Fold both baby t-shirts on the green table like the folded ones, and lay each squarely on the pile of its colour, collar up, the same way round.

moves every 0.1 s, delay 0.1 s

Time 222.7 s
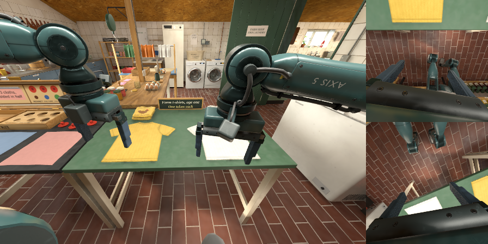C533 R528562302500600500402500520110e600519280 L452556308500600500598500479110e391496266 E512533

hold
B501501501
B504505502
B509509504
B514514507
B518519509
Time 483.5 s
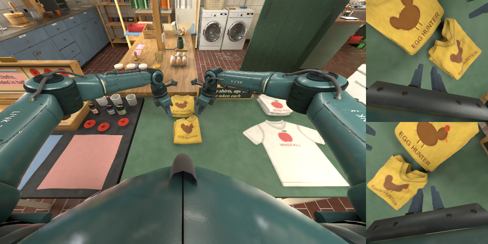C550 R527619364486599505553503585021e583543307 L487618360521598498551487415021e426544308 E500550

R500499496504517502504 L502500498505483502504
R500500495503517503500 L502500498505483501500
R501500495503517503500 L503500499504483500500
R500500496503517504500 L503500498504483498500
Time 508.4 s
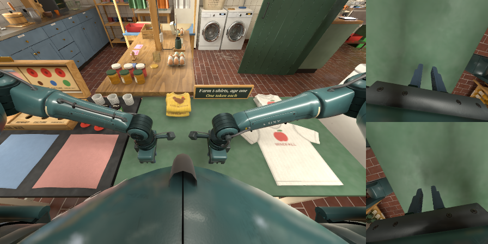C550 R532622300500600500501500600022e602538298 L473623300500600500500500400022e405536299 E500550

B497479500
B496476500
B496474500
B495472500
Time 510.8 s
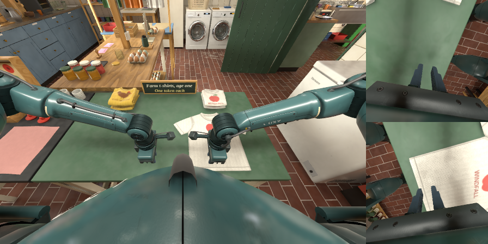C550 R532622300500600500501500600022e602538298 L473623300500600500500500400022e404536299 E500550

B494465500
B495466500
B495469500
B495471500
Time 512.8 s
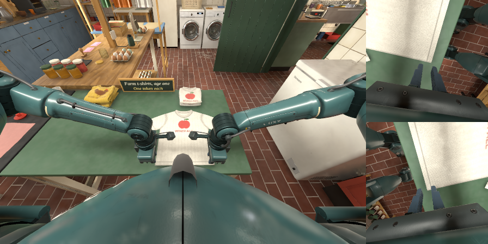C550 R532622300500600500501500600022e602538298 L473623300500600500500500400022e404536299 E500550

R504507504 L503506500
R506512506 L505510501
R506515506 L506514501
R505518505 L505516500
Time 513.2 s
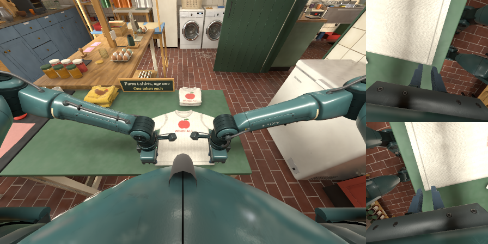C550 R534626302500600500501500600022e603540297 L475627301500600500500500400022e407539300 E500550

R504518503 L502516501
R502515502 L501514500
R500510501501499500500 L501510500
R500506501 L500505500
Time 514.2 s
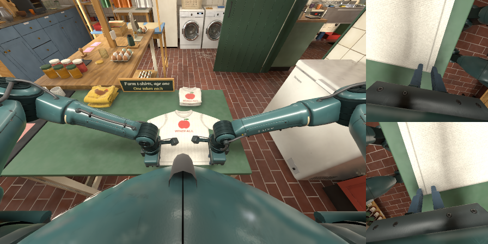C550 R535633303500600500500500600022e603544297 L475633301500600500500500400022e409543301 E500550

R500503500 L500503500
R500503500 L500503500
R500503500 L500503500
R500503500 L500503500
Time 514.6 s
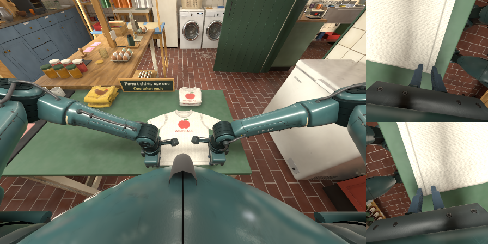C550 R535635303500600500500500600022e602545297 L475634301500600500500500400022e409544301 E500550

R500503500 L500503500
R500503500
R500503500
R500503500
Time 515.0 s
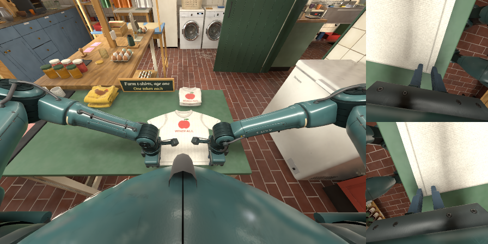C550 R535635303500600500500500600022e602545298 L475635301500600500500500400022e409544301 E500550

hold
R500503500500500500495 L500503500500500500495
R500503501
R500503502500500500492 L500503501500500500492
L500503503
R501503503500500500497 L499502503500500500496
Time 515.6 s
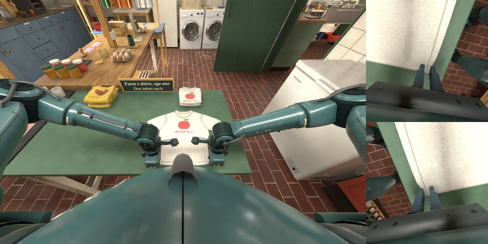C550 R535635304500600500500500600013e602545298 L476635301500600500500500400013e409544301 E500550

L499502503
R501502503500500499497 L499503503500500500497
R501502503
R501503503 L500502502500500500495
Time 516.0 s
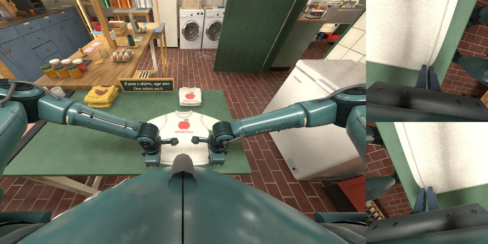C550 R535635304500600500500500600007e602545298 L475635302500600500500500400004e409544301 E500550

R501503503500500500495 L500502503
hold
L499503502
R501502501 L499503501
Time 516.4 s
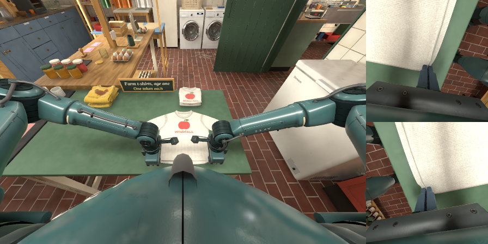C550 R535635305500600499500501600002e602545298 L476635303500600500499500400002e409544301 E500550

hold
hold
R501495501500501501500 L499495501
R501486502500500502500 L499486502500499499500
R500474503501500502500 L500475503500500498500
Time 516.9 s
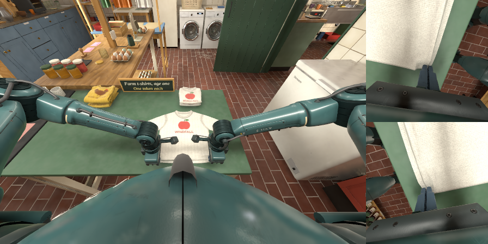C550 R535633305498600500500500600002e603544297 L475632303501600500500500400002e408542300 E500550

R500466503501500502500 L500467504500500497500
R501463503500500503500 L500463505500500496500
R501463504499500505500 L501463505500500495500
R501463505499500505500e509491493 L501463505500500495500e488479491
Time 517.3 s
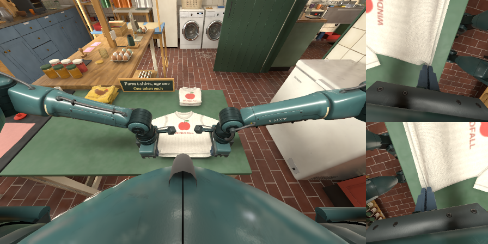C550 R535618307493600500500500600002e609536293 L475617305507600501500501400002e402535297 E500550

R501464505500500504500 L501463505499500496500
R501464505500500504500e509478491 L502463505499500496500
R501464504500500504500e508476491 L502463504500500496500
R501463504500500504500e510482489 L501463504500500496500
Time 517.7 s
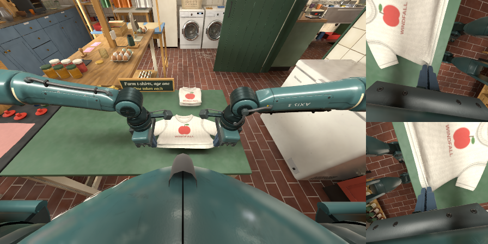C550 R536602309487599500501500600002e613529289 L476601307513599500500500400002e397527293 E500550

R502463503500500505500e511487487 L501463503500500495500
R502463501500499505500 L502463502500500495500
R501464500500499505500 L502462500500500495500
R501463500500500505500 L502462499500500494500
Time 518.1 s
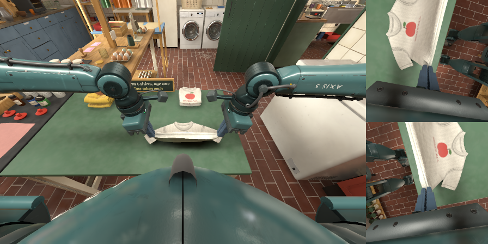C550 R536586310480598500500500600002e618524283 L477585308520598500500500400002e393521289 E500550

R502464499500500506500 L501463499500500494500
R502463499500500506500 L501463499500500494500e492489488
R502463499500500506500 L502463499500500494500e493489489
R501463499499500506500 L502463499500500493500e494491489
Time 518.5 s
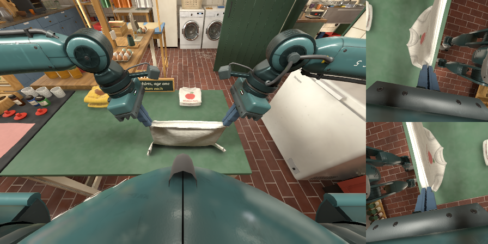C550 R537570309471596501500499600002e622520278 L477569307528596501500501400002e390517284 E500550

R501463498499500507500 L502463498500500493500e494493490
R502463497500500506500 L502462497500501493500e496492491
R502464495500500505500 L501463495500500494500
R501465493500500505500 L501463492499500495500
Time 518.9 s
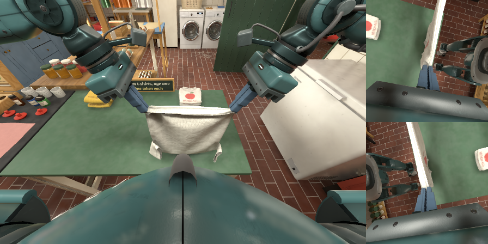C550 R538554308463593500500500600002e624517273 L478553306537593501500501400002e387513280 E500550

R501466491500500505500e504492490 L501465491499500495500
R502472490500500505500e504494490 L502472491500500495500
R501480492500500504500e503496492 L501480492500500496500
R500490496 L500490495
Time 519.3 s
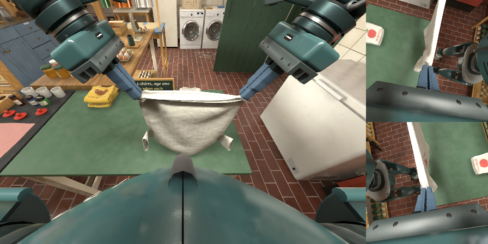C550 R538542304457590501501500600002e626515270 L478541302543590500500500400002e386511277 E500550

L500497499
hold
hold
hold
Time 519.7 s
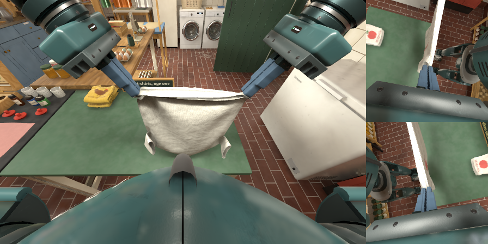C550 R538540304456590500501500600002e626514269 L478540302544590500500500400002e386511277 E500550

hold
hold
hold
hold
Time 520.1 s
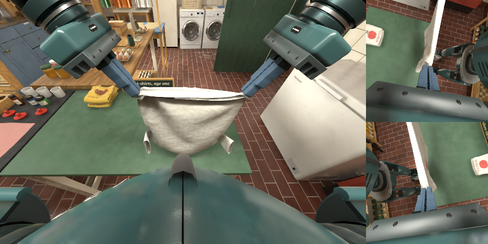C550 R538541304456590500501500600002e626514269 L478540302544590500500500400002e386511277 E500550

hold
hold
hold
hold
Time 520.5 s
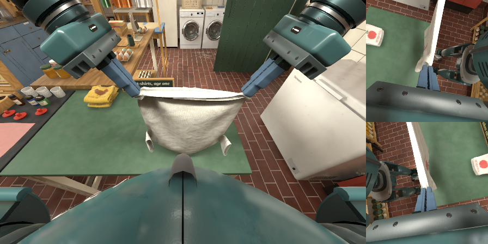C550 R538541304456590500501500600002e626514269 L478540302544590500500500400002e386511277 E500550

hold
hold
hold
R500503494 L500503495
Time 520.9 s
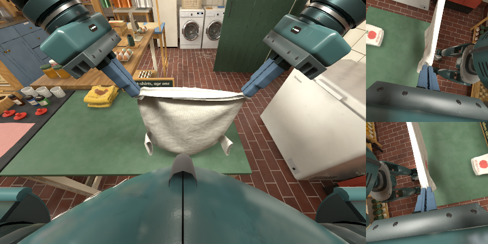C550 R538541304456590500501500600002e626514269 L478540302544590500500500400002e386511277 E500550

R501508488500499500500 L501507489
R501514483 L501514485
R501519483 L501520484
R500525491499500498500 L501525492500500501500e497505498
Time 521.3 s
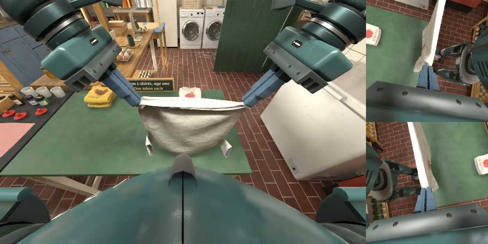C550 R539546298456590500500500600002e628517266 L479546296544590500500500400002e384513275 E500550

R500529501499500497500 L501528502500501503500e501504504
R500528511500500496500 L500528512500500504500e505504509
R500525517500500496500 L500526517500500504500
R500522521500500496500 L499523521500500504500
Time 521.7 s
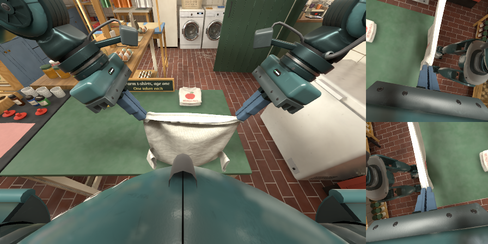C550 R539558301461592500500500600002e627520269 L479557300539592500499500400002e386515278 E500550

R500521523500500496500 L499521523500500504500
R500520524501500496500 L500521524501500504500
R500521523502500496500 L500521524502500504500
R500521523502500497500 L499521523502499503500
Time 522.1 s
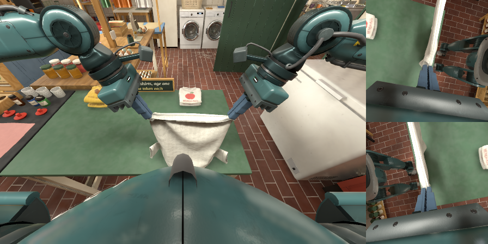C550 R539567311466594500500500600002e624521275 L479567309534594500499501400002e389518284 E500550

R500521523501500497500e491502513 L499521523501499503500
R500520524501500497500e492501512 L500522523501500503500
R500520524501500497500 L500521523501500503500
R500521523501500498500 L500521523501500503500e509503510
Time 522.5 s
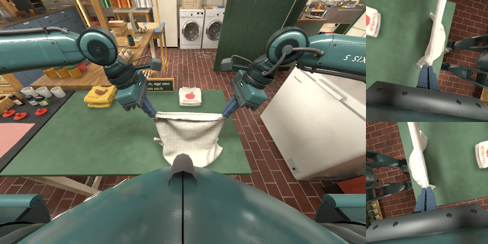C550 R539576321471596501499499600002e620523281 L479576319530595502499502400002e393521289 E500550

R499521523502500498500 L500521523501500503500
R500521523502501497500 L500521523501500503500
R500521523501501497500 L499522522501499503500
R500521523501500497500 L499522523502499503500
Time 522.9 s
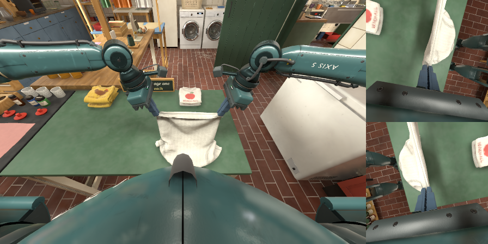C550 R538585331474597503500497600002e615526287 L479585329526597503500503400002e398523293 E500550

R500522522502500497500 L500522523502500503500
R500522522502500497500 L500522522502500503500
R500522522502500497500 L500521522502500503500
R500522523502500497500 L499522522501499503500
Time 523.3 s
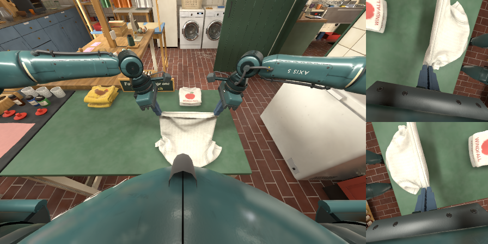C550 R538595340479598505499495600002e610529292 L479594339522598505499505400002e403527298 E500550

R500522522502501497500 L499522522501499503500e515507510
R500522522501501497500 L500522522502500503500e516507510
R500522523501500497500 L500522522502500503500e514508508
R500522523502500497500e484507511 L499522522502500503500
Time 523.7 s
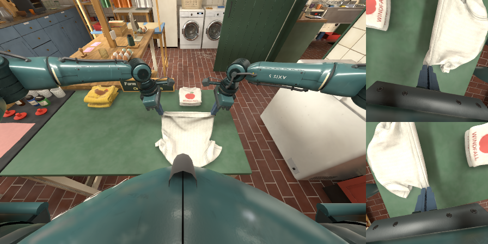C550 R538604349483598506500494600002e603533297 L479604348517598507500507400002e410531302 E500550

R500522522502500497500e483506511 L499522522502500503500
R500521522502500497500 L500521522502500503500
R500521522502500497500 L500522522502499503500
R500521523503501497500 L500521523502499503500
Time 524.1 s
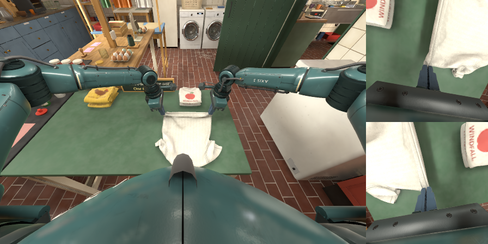C550 R538614359487599509499491600002e596537302 L479613358513599509500509400002e418536306 E500550

R500522523503501497500 L500522522502500503500
R500522523503500497500 L500522522503500503500
R500522523502500497500 L499522522503499503500
R500522523502501497500 L499522522503499503500
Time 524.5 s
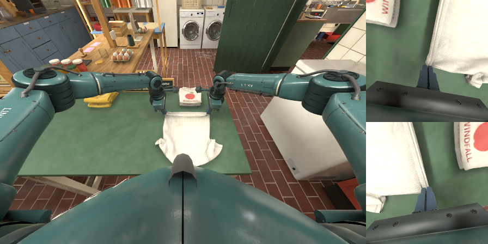C550 R538624368492599512499488599002e586543306 L479623367509599512500512401002e427543308 E500550

R499520522503501497500 L500520522503500503500
R500516518503500497500 L500516518502500503500
R500512513502500497500 L500512513502499503500
R500506507 L500506506
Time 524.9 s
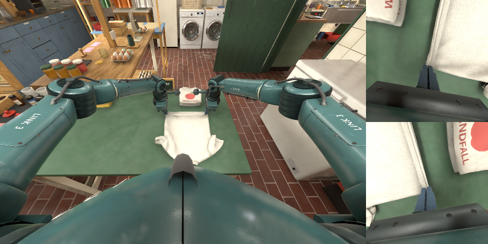C550 R538631376496599515500485599002e577549307 L479630375504599515500515401002e436549309 E500550

R500502502 L499502502
hold
hold
hold
R500502501 L500502500500500501500
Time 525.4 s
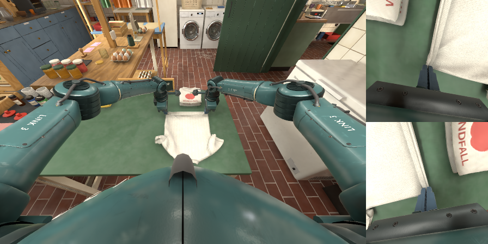C550 R538632377496599515500485599002e576550307 L479631375504599516500516401002e437550309 E500550

R500504501501501499500 L500504501
R500506501 L500506501499500502500
R500505501500500499511 L499505501499500502511
R500503502500500499500 L500503502500500501500
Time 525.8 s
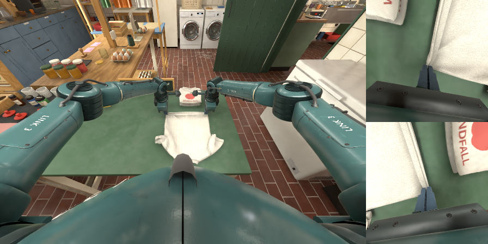C550 R538633377498599516500484599002e575551308 L479632376502599515500515401003e439551309 E500550

R499501503 L500501503
L500500502
R500500501
hold
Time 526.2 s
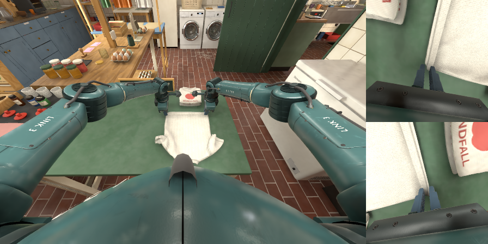C550 R538634378498599516500484599013e573551308 L479633377502599515500515401013e440551309 E500550

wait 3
B504500500
B515500500
B526500500
B528500500
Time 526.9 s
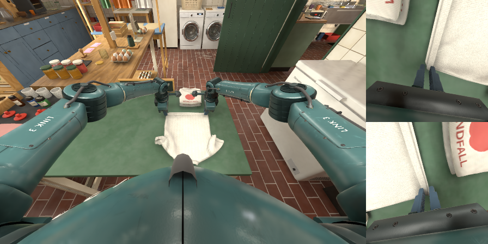C550 R538633378498599516500484599013e573551310 L479632377502599516500516401013e440551312 E500550

B519500500
hold
hold
hold
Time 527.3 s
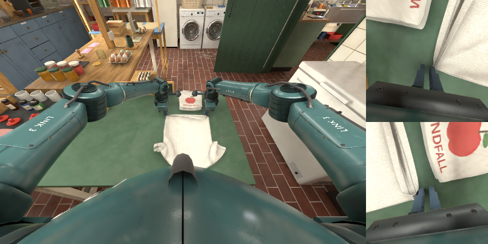C550 R538634378498599516500484599013e573551308 L479633377502599515500515401013e440551309 E500550

hold
hold
hold
hold
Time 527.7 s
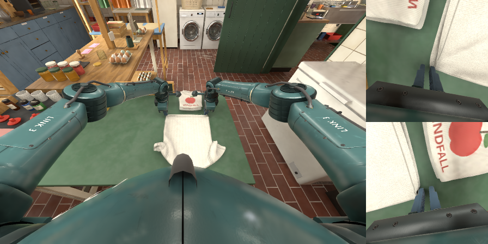C550 R538634378498599516500484599013e573551308 L479633377502599515500515401013e440551309 E500550

hold
hold
R500490499 L500492500
R500480498500501500504 L499483499500499500504
R499475498500505501500 L498477498500496499500
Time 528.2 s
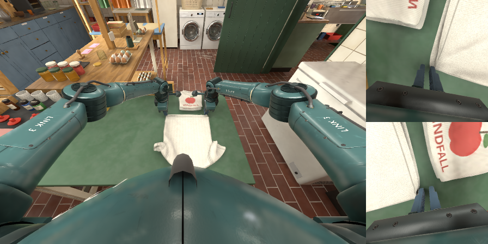C550 R538631378498599516500484599013e575548308 L479631377502599516500516401013e438549309 E500550

R497476497500509502500 L497477496499491499500
R493479497500514502500 L496479492499487498500
R489483496499517502500 L496482487498485498500
R484484495499519503500 L494484482498483498500
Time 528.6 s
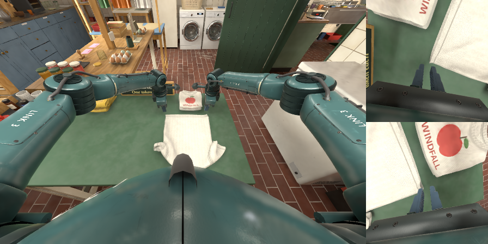C550 R536621377499599517516484597017e577543308 L477621374501599515514514402017e431543309 E500550

R480484495500519503503 L493483478498483498503e478481497
R477483494500519503500 L492482474498483498500
R475483493500519503500 L492482471498483498500
R473484493500519503500 L493483470498483499500
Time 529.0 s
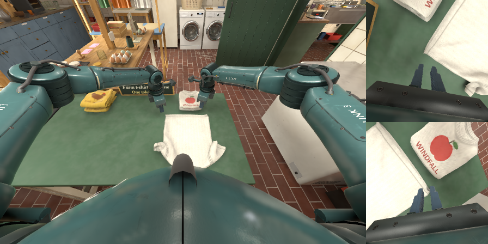C550 R528614374499599517544485589017e574539309 L474614364501599513539511408020e421535307 E500550

R473486493500519503500 L494484469497483499500
R473488493500518503500 L495487469497484498500
R474490493500518502500 L496489470498484498500
R474492492500519503500 L497490470498483499500e485490492
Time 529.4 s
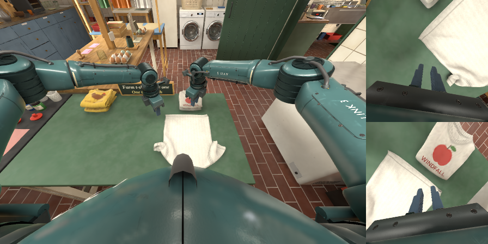C550 R516608371500598517567487573020e567536310 L471607351500600510560508420020e412531303 E500550

R476493493500519503500 L498491471497483499500e488490493
R475493492500519503500 L499493470497483499500e489491493
R474494491500519504500 L499494468497483499500
R472494491500518504500 L499494466498483499500
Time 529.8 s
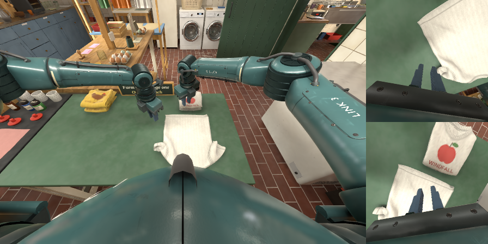C550 R505605368500598518585490552020e560534310 L471604338499600507578505438020e406527300 E500550

R472495491499518503500 L499493466498483499500
R471496490499519503500 L499494465497483499500
R471497489500519504500 L499495464497483499500
R469497489500518504500 L500497462498483499500e492496493
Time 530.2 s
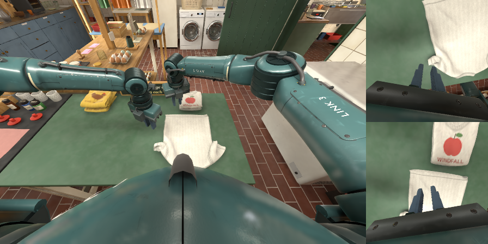C550 R493603364500599517596495527020e551534310 L470601323500600503591502459020e401526296 E500550

R470497490500518503504 L500497463498483500504e493495494
R475499491500515502500 L500498469498486500500e493497495
R482500493500511502500 L500499478498490499500e495499496
R491500497 L500500488
